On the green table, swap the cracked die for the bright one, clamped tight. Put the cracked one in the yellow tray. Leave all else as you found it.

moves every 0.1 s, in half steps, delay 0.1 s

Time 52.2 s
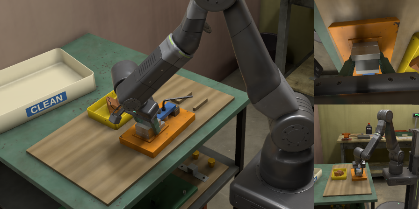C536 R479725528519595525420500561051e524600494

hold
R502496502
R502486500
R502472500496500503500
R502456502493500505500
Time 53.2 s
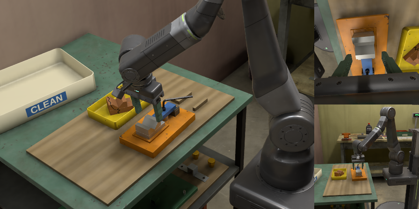C536 R479714531507599508421500561058e537594497

R501500561486516511460
R507502584495526505472
R530500584500532502500
R555498569502534500500
R574498535502532500500
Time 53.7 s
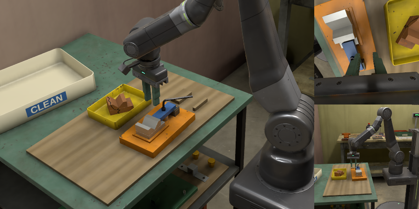C536 R483714549499600499435500576020e538595506

R576498504502528500500
R562498483500522500500
R542498474500518498500
R528500466500516498500
R519500458500516500500
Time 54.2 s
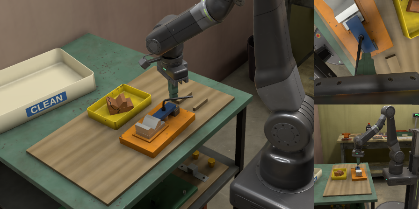C536 R498714548500600499454500589000e548592505

R506498444500520500500
R492498434500524500500
R468500439500526500500
R447500453500526500500
R431500478500528500500
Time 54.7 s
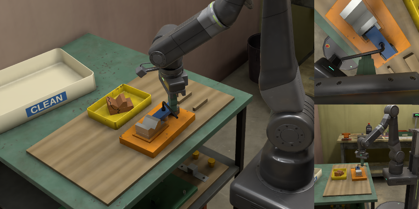C536 R495714533499600500474500596000e552590499

R427500503498528500500
R437500534498528500500
R452500558500528500500
R480500571500528500500
R509498574500528500500
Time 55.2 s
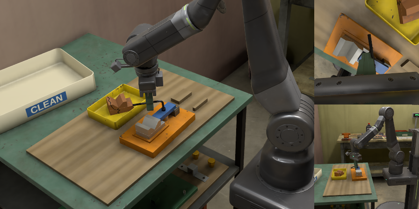C536 R479714540500600500500500600000e539594502

R540498564500528502500
R561498546500528502500
R576498515502530500500
R577498486502530500500
R563498456500528500500
